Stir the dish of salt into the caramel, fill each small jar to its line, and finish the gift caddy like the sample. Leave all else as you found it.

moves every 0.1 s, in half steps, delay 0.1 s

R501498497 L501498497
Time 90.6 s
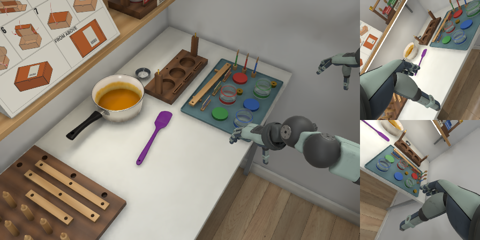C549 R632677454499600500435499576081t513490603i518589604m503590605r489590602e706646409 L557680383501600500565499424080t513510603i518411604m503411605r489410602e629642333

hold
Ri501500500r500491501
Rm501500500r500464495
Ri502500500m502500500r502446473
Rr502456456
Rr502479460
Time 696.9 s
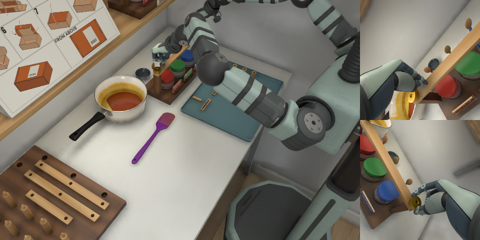C549 R524704552500600499404500528004t500526605i526550605m506537558r492534553e613640519 L493705503499600501584501446000t507457602i515464603m505464561r492466555e530646425

Rt509506499i494494498
Rt510506498i493494497
Rt511506498i493494497
Rt512507498i494493497
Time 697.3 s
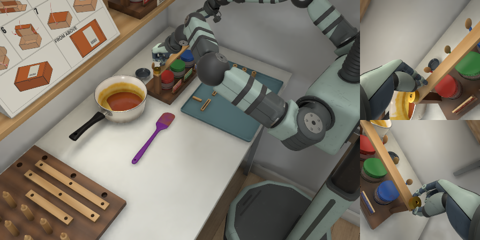C549 R524704552500600499404500528009t503523605i521553606m506537558r492534553e613640519 L493705503499600501584501446000t507457602i515464603m505464561r492466555e530646425

Rt511509498i495492497
Ri496491497
Rt505500500i496501500
Rt503498500i498503500
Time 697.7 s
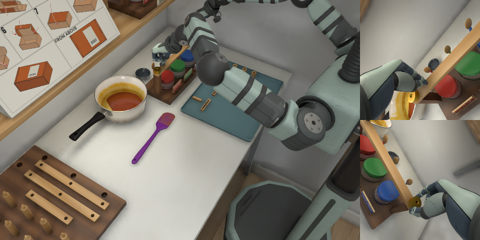C549 R524704552500600499404500528013t510521605i515555606m506537558r492534553e613640519 L493705503499600501584501446000t507457602i515464603m505464561r492466555e530646425

Rt502496500i499505500
Rt498497500i502504500
Rt492499500i507501500
Rt487503500i513497500
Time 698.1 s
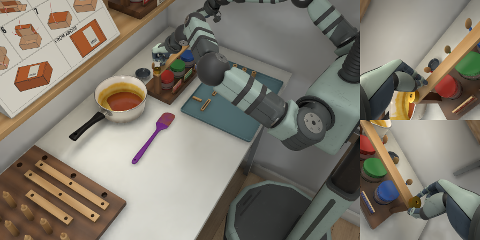C549 R524704552500600499404500528019t511517605i514560606m506537558r492534553e613640519 L493705503499600501584501446000t507457602i515464603m505464561r492466555e530646425

Rt486507500i514493500
Rt492508499i509492499
Rt500509499i501491499
Rt506511499i495490498
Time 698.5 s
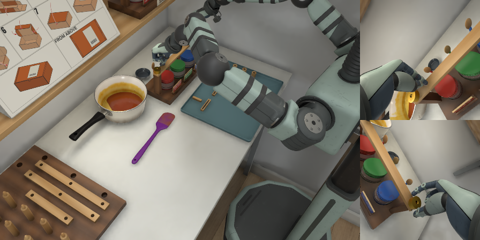C549 R524704552500600499404500528009t497523605i528553605m506537558r492534553e613640519 L493705503499600501584501446000t507457602i515464603m505464561r492466555e530646425

Rt508510500i493490498
Rt508506500i494493498
Rt509505500
Rt509505499i495494497
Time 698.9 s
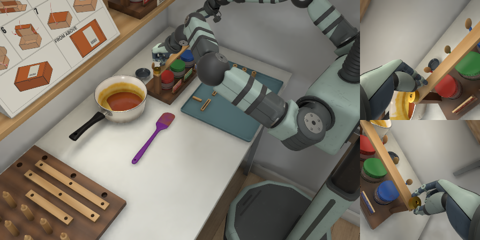C549 R524703552500600499404500528005t500526605i525550606m506537558r492534553e613640519 L493705503499600501584501446000t507457602i515464603m505464561r492466555e530646425

Rt510506499i494494497
Rt511506498i494494497
Rt511507498i493493497
Rt511508498
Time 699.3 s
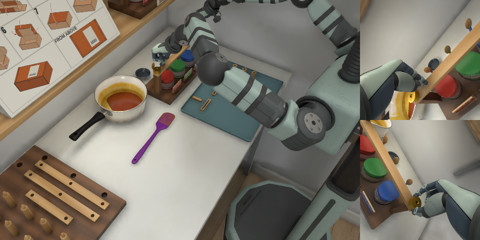C549 R524704552500600499404500528009t503523605i521553606m506537558r492534553e613640519 L493705503499600501584501446000t507457602i515464603m505464561r492466555e530646425

Rt510509498i495491498
Ri497491498
Rt503499500i497502500
Rt502496500i499505500
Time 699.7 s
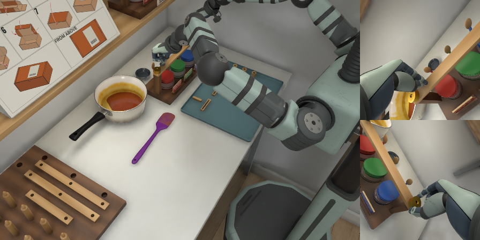C549 R524704552500600499404500528013t511520605i513555606m506537558r492534553e613640519 L493705503499600501584501446000t507457602i515464603m505464561r492466555e530646425

Rt500496500i501505500
Rt495498500i505503500
Rt489502500i511498500
Rt486506500i514494500
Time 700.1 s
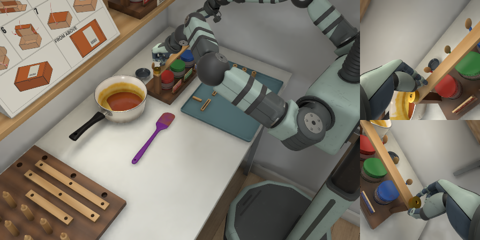C549 R524704552500600499404500528019t511517605i514560606m506537558r492534553e613640519 L493705503499600501584501446000t507457602i515464603m505464561r492466555e530646425

Rt489508499i511492499
Rt496508499i504492499
Rt504510499i497491498
Rt508511500i494490498
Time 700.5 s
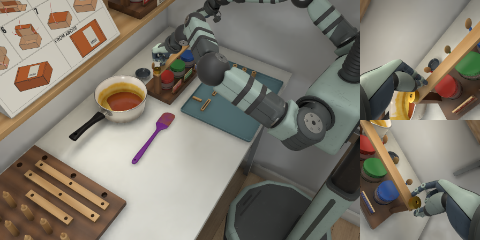C549 R524704552500600499404500528007t498525605i527551605m506537558r492534553e613640519 L493705503499600501584501446000t507457602i515464603m505464561r492466555e530646425

Rt509507500
Rt508506500i495493498
Rt509505499i495493497
Ri494494497
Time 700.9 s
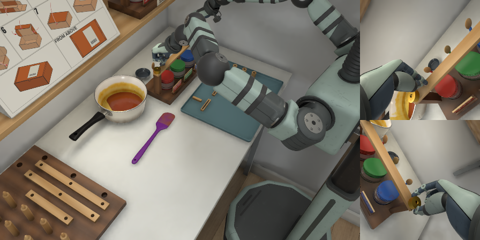C549 R524703552500600499404500528005t500526605i525550606m506537558r492534553e613640519 L493705503499600501584501446000t507457602i515464603m505464561r492466555e530646425

Rt510506498i493494497
Rt511506498i493494497
Rt512507498i494493497
Rt511509498i495492497
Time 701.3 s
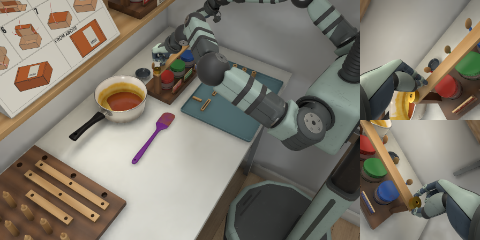C549 R524704552500600499404500528011t505522605i519554605m506537558r492534553e613640519 L493705503499600501584501446000t507457602i515464603m505464561r492466555e530646425

Rt509510498i496491498
Rt504500500i496501500
Rt502497500i498504500
Rt501496500i499505500
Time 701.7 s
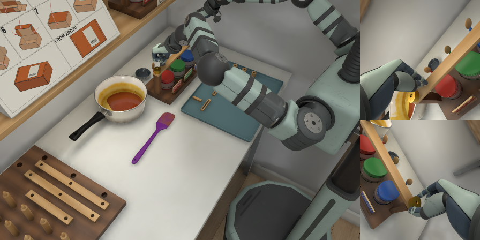C549 R524704552500600499404500528013t511520605i513556606m506537558r492534553e613640519 L493705503499600501584501446000t507457602i515464603m505464561r492466555e530646425

Rt497497500i503503500
Rt491500500i509500500
Rt487504500i514496500
Rt487507500i513493500
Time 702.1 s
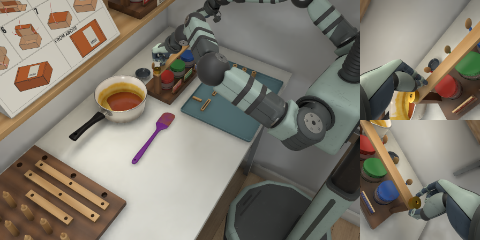C549 R524704552500600499404500528018t507517605i518559606m506537558r492534553e613640519 L493705503499600501584501446000t507457602i515464603m505464561r492466555e530646425

Rt493508500i507492500
Rt501510500i499491499
Rt507511499i494489497
Rt508510499i494490497
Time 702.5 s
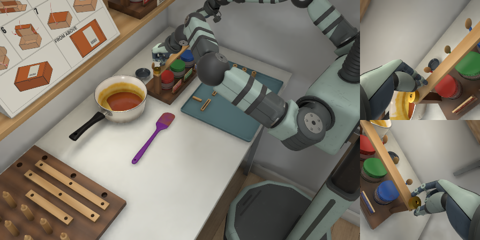C549 R524704552500600499404500528005t498526605i527550606m506537558r492534553e613640519 L493705503499600501584501446000t507457602i515464603m505464561r492466555e530646425

Rt509506500i495493498
Rt509505500
Rt509505499i494494497
Rt510506499i494494497
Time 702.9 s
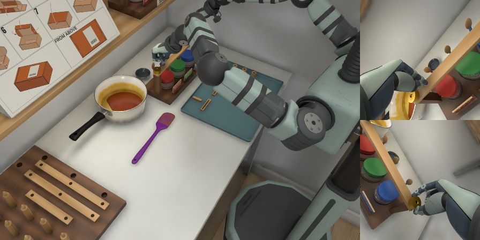C549 R524704552500600499404500528005t501526605i525551606m506537558r492534553e613640519 L493705503499600501584501446000t507457602i515464603m505464561r492466555e530646425

Rt511506498i493494497
Rt511507498i493493497
Rt511508497
Rt510510497i496491497
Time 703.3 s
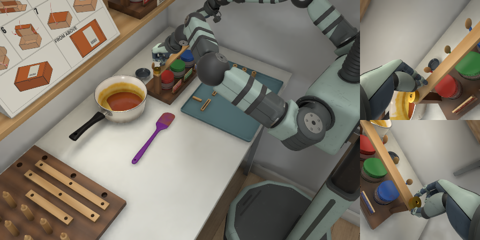C549 R524704552500600499404500528011t505522605i518554606m506537558r492534553e613640519 L493705503499600501584501446000t507457602i515464603m505464562r492466555e530646425

Ri498491498
Rt503498500i498503500
Rt502496500i499505500
Rt499496500i501505500
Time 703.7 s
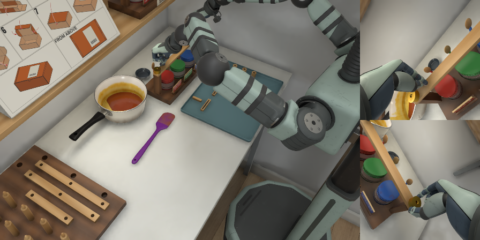C549 R524704552500600499404500528015t512520605i513556606m506537558r492534553e613640519 L493705503499600501584501446000t507457602i515464603m505464562r492466555e530646425

Rt493498500i506502500
Rt488502500i512498500
Rt486506500i514494500
Rt490508500i510492500
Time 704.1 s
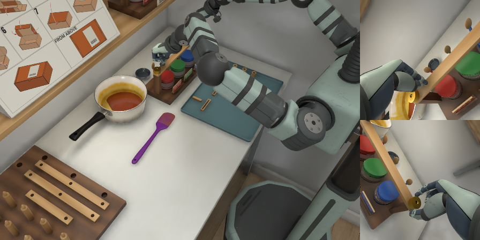C549 R524704552500600499404500528018t504518605i521559606m506537558r492534553e613640519 L493705503499600501584501446000t507457602i515464603m505464562r492466555e530646425

Rt497509500i502491499
Rt505511500i496490498
Rt508511499i493489497
Rt509506500i495493498
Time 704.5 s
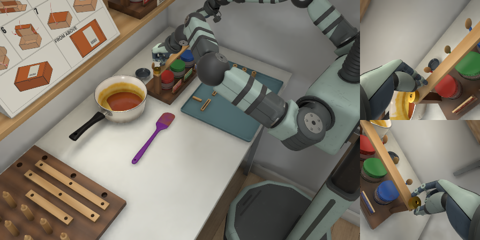C549 R524704552500600499404500528004t499526605i526550605m506537558r492534553e613640519 L493705503499600501584501446000t507457602i515464603m505464562r492466555e530646425

Ri495493498
Rt509505499i494494497
Rt510505499
Rt511506498i494494497
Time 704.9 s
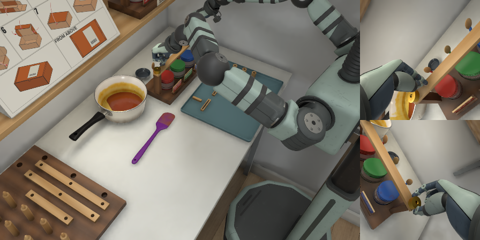C549 R524704552500600499404500528007t501525605i523551606m506537558r492534553e613640519 L493705503499600501584501446000t507457602i515464603m505464562r492466555e530646425

Rt511507498i494493497
Rt511508498i493493498
Rt510509498
Rt509510498i496491498
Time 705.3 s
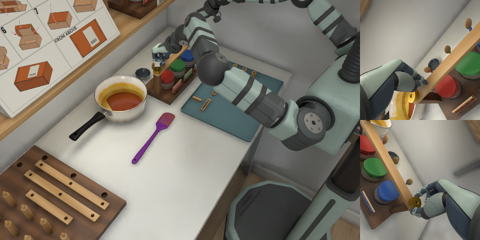C549 R524704552500600499404500528012t508521605i516555606m506537558r492534553e613640519 L493705503499600501584501446000t507457602i515464603m505464562r492466555e530646425

Rt504499500i497501500
Rt502496500i498504500
R501500497i500505500
Rt496497500i504503500
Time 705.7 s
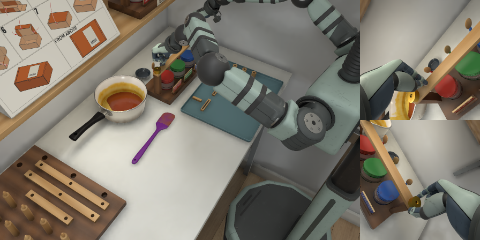C549 R524704552500600499404500528016t512518605i512557606m506537558r492534553e613640519 L493705503499600501584501446000t507457602i515464603m505464562r492466555e530646425

Rt490501500i510500500
Rt486505500i514495500
Rt487507499i512493499
Rt494508499i506492499
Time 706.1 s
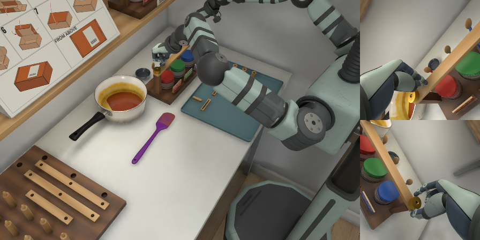C549 R524704552500600499404500528015t501519605i524557606m506537558r492534553e613640519 L493705503499600501584501446000t507457602i515464603m505464562r492466555e530646425

Rt502510500i498491499
Rt508511500i494489498
Rt509507500i494492498
Rt509506500
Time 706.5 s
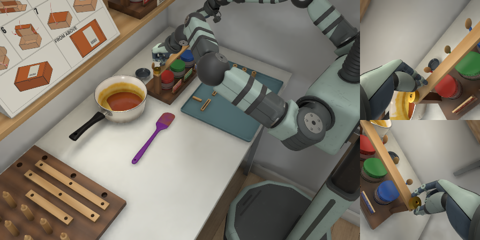C549 R524704552500600499404500528004t499526605i526550606m506537558r492534553e613640519 L493705503499600501584501446000t507457602i515464603m505464562r492466555e530646425

Rt509506499i495494497
Rt510506499i495494497
Rt511506498i494494497
Rt511507498i493494497
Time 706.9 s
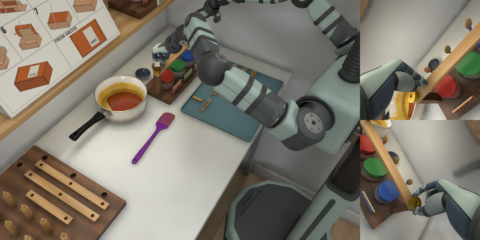C549 R524704552500600499404500528007t501525605i523551605m506537558r492534553e613640519 L493705503499600501584501446000t507457602i515464603m505464562r492466555e530646425

Rt511507498i493493497
Rt511509498
Ri496491498
Rt505500500i497501500
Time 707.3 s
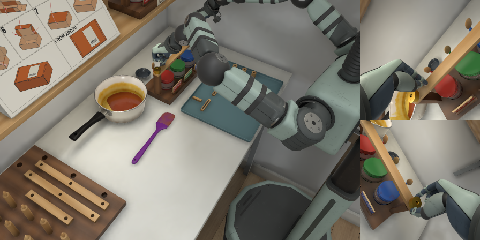C549 R524704552500600499404500528013t509521605i515555605m506537558r492534553e613640519 L493705503499600501584501446000t507457602i515464603m505464562r492466555e530646425

Rt503498500i498503500
Rt502496500i500505500
Rt498497500i502504500
Rt492499500i507501500
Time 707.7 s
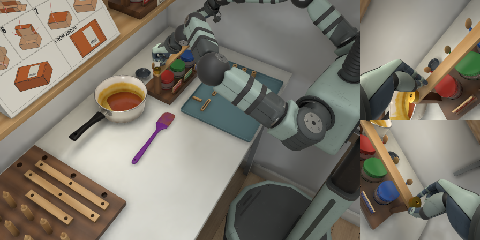C549 R524704552500600499404500528017t513518605i513559606m506537558r492534553e613640519 L493705503499600501584501446000t507457602i515464603m505464562r492466555e530646425

Rt487503500i512497500
Rt486507500i513493500
Rt491508500i508492500
Rt499509500i501491499
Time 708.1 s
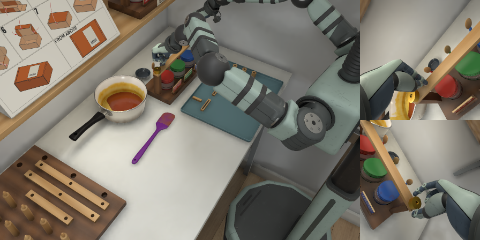C549 R524704552500600499404500528013t499520605i526555606m506537558r492534553e613640519 L493705503499600501584501446000t507457602i515464603m505464562r492466555e530646425

Rt506511500i495490498
Rt509511499i494490497
Rt509507500i495493498
hold
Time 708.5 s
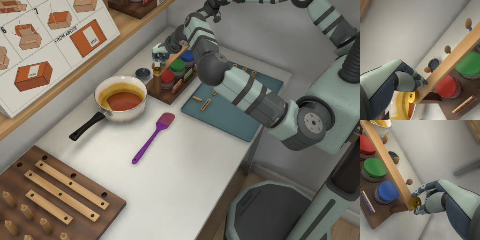C549 R524704552500600499404500528004t499527605i525550605m506537558r492534553e613640519 L493705503499600501584501446000t507457602i515464603m505464562r492466555e530646425

Rt510505499i495494497
Ri494494497
Rt511506498i493494497
Rt511507498i493493498
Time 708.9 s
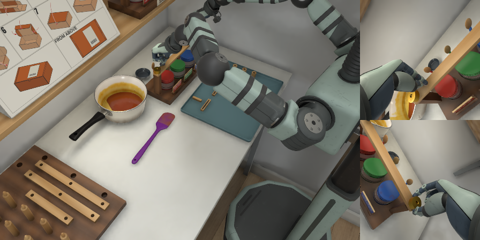C549 R524704552500600499404500528008t502524605i522552605m506537558r492534553e613640519 L493705503499600501584501446000t507457602i515464603m505464562r492466555e530646425

Rt511508498i494493498
Rt511510498
Ri498491497
Rt504499500i498502500
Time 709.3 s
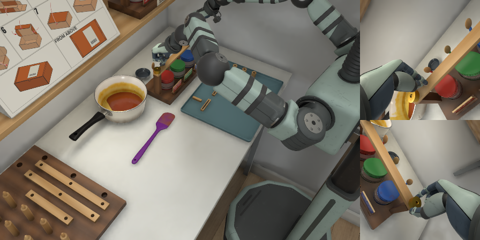C549 R524704552500600499404500528013t509521605i515555606m506537558r492534553e613640519 L493705503499600501584501446000t507457602i515464603m505464562r492466555e530646425

Rt502496500i498505500
Rt500496500i500505500
Rt495498499i505503499
Rt489501500i511499500
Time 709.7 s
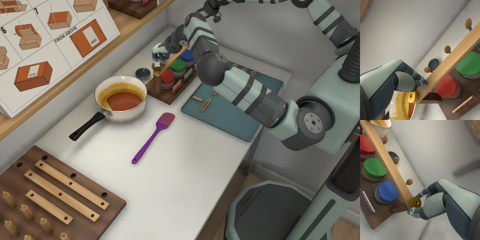C549 R524704552500600499404500528018t512517605i513559606m506537558r492534553e613640519 L493705503499600501584501446000t507457602i515464603m505464562r492466555e530646425

Rt486506500i514494500
Rt489508500i511492500
Rt496509499i504492499
Rt504510499i497491498
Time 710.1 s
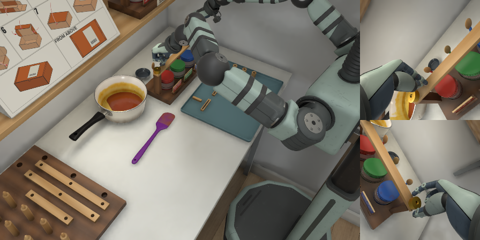C549 R524704552500600499404500528011t498522605i528554606m506537558r492534553e613640519 L493705503499600501584501446000t507457602i515464603m505464562r492466555e530646425

Rt508511499i494489498
Rt509506500i495492498
Ri495493498
Rt508505500i494494498
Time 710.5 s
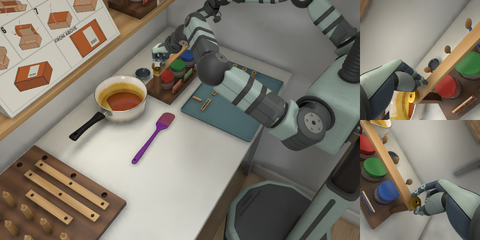C549 R524704552500600499404500528004t500526605i526549606m506537558r492534553e613640519 L493705503499600501584501446000t507457602i515464603m505464562r492466555e530646425

Rt510506499i494494497
R504500498t511506498i494494497
Rt511507498i493494497
Rt511508498
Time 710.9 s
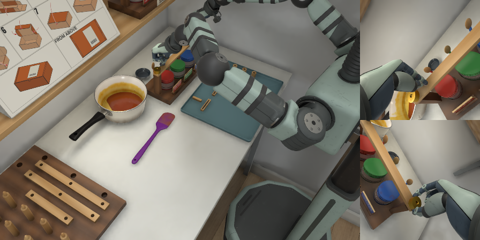C549 R524704552500600499404500528009t503524605i521553606m506537558r492534553e613640519 L493705503499600501584501446000t507457602i515464603m505464562r492466555e530646425

Rt510509498i494492497
Rt509510498
Rt505499500i497501500
Rt503497500i499503500
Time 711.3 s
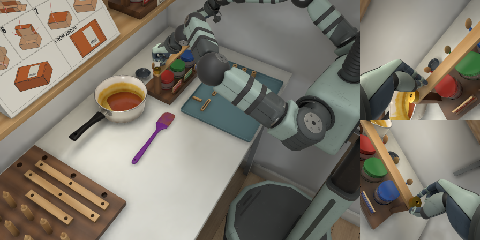C549 R524704552500600499404500528013t511521605i513555606m506537558r492534553e613639519 L493705503499600501584501446000t507457602i515464603m505464562r492466555e530646425

Rt501495500i499504500
Rt497497500i503503500
Rt491500500i508500500
Rt486504500i513496500
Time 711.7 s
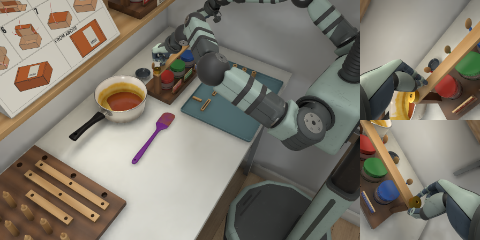C549 R524704552500600499404500528019t511517605i514559606m506537558r492534553e613639519 L493705503499600501584501446000t507457602i515464603m505464562r492466555e530646425

Rt487507499i513493500
Rt493508499i507493499
Rt501510500i500491499
Rt507511500i495490498
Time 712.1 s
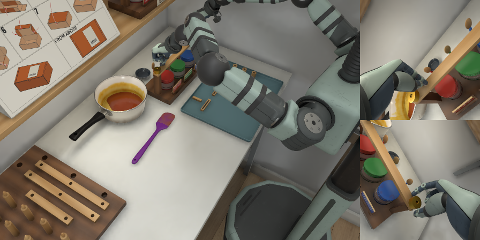C549 R524704552500600499404500528010t497522605i528554606m506537558r492534553e613639519 L493705503499600501584501446000t507457602i515464603m505464562r492466555e530646425

Rt508510500i494490498
Rt508506500i494493498
Rt508505499
Rt509505499i494493497
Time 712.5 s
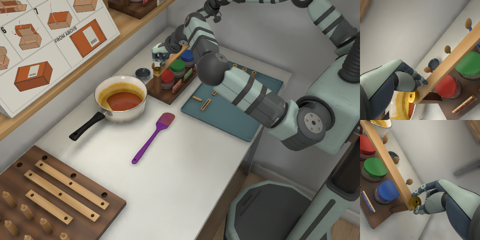C549 R524704552500600499404500528004t500527605i525550606m506537558r492534553e613639519 L493705503499600501584501446000t507457602i515464603m505464562r492466555e530646425

Rt510505499i494494497
R502500499t511506498i494494497
Rt512507498i494493497
Ri494492497
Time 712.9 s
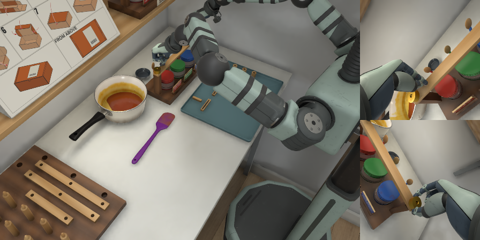C549 R524704552500600499404500528010t504523605i520554606m506537558r492534553e613640519 L493705503499600501584501446000t507457602i515464603m505464562r492466555e530646425

Rt510509497i495491497
hold
Rt503498500i498502500
Rt501496500i499505500
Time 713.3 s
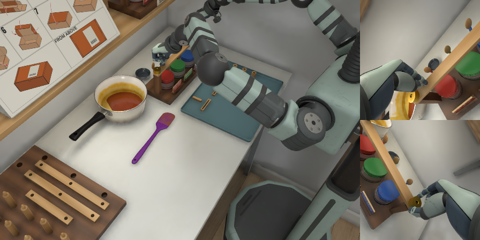C549 R524704552500600499404500528013t512520605i513555605m506537558r492534553e613640519 L493705503499600501584501446000t507457602i515464603m505464562r492466555e530646425

Rt499496500i502505500
Rt493498500i506502500
Rt488502500i512498500
Rt485506500i513494500
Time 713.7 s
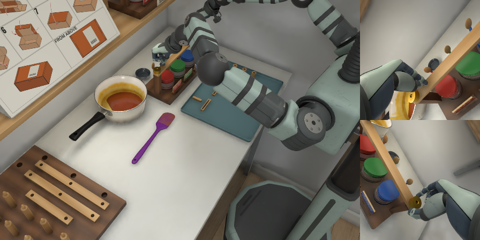C549 R524704552500600499404500528019t509517605i516560606m506537558r492534553e613640519 L493705503499600501584501446000t507457602i515464603m505464562r492466555e530646425

Rt490508500i510492500
Rt498509500i503492500
Rt505511499i496490498
Rt508511499i493489497
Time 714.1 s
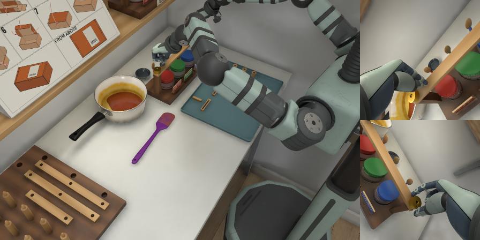C549 R524704552500600499404500528007t498525605i527551606m506537558r492534553e613640519 L493705503499600501584501446000t507457602i515464603m505464562r492466555e530646425

Rt509506500i495492498
Ri495493498
Rt509505499i495493497
Rt510505499i494494497
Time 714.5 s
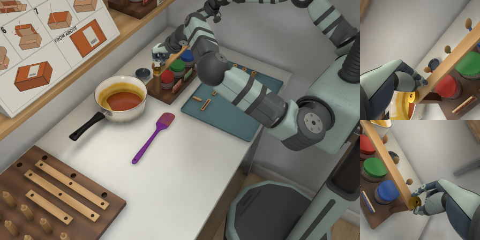C549 R524704552500600499404500528005t500526605i525550606m506537558r492534553e613640519 L493705503499600501584501446000t507457602i515464603m505464562r492466555e530646425

Rt510506498i493494497
Rt511507498i493493497
Rt511508498i494492497
Rt510509498i495491497
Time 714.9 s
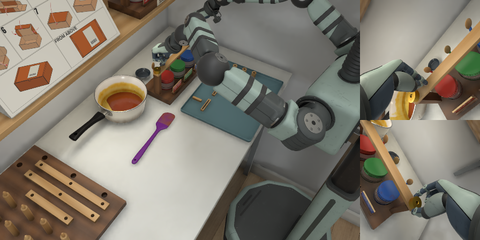C549 R524704552500600499404500528011t506522605i518554606m506537558r492534553e613640519 L493705503499600501584501446000t507457602i515464603m505464562r492466555e530646425

Rt509510498
Rt504499500i497501500
Rt502496500i498504500
Ri500505500
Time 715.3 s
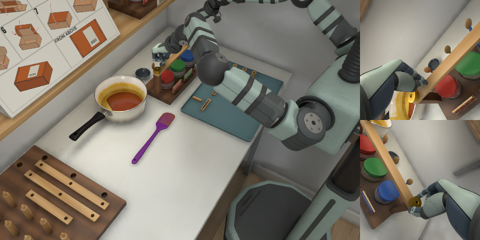C549 R524704552500600499404500528013t512520605i513556606m506537558r492534553e613640519 L493705503499600501584501446000t507457602i515464603m505464562r492466555e530646425

Rt496497500i504503500
Rt490501500i510499500
Rt486505500i514495500
Rt487507499i512493500
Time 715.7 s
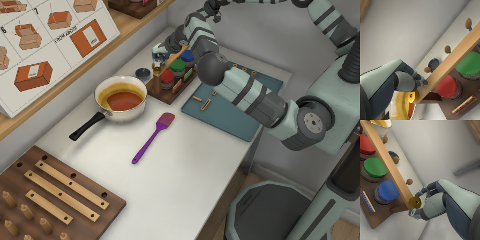C549 R524704552500600499404500528018t506517605i519559606m506537558r492534553e613640519 L493705503499600501584501446000t507457602i515464603m505464562r492466555e530646425

Rt494508499i505492499
Rt502510500i498491499
Rt508511500i494489498
Rt509507500
